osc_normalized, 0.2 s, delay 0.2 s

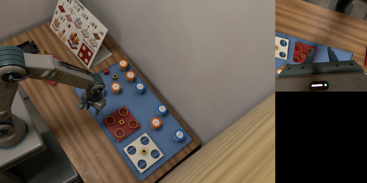R 443 -103 185, -14 -6 -99, -45 89 0, 44. Base. Camera 262 -564 1330, 33 34 -88, 85 -52 12

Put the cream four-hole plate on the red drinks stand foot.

[0.133, -0.238, -0.105, -0.056, 0.072, 0.281, 0.21, 0.000, 0.000, 0.000]
